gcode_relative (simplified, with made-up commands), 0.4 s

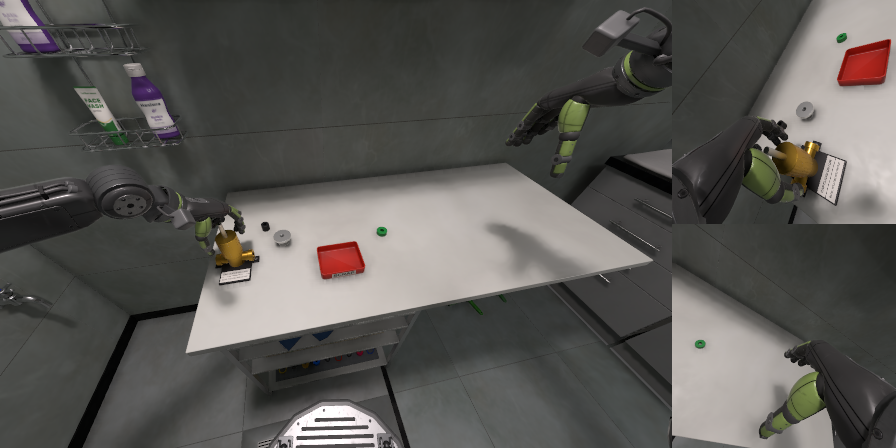R 474 -364 307, 0 0 -100, 100 0 0, 96, tips 15 -12 123, 21 106 124, 4 106 125, -13 107 122, -28 104 102. L 474 257 95, 0 1 -100, -86 50 1, 68, tips 15 -5 124, 24 -89 125, 6 -88 125, -10 -40 66, -21 -39 59. Camera 104 -2 493, 72 -1 -69, -2 -100 0

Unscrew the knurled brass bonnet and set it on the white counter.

T2 G91 G1 X2.6 Y-1.6 Z0.0 A-0.1 B0.2 C-33.1 S68.0
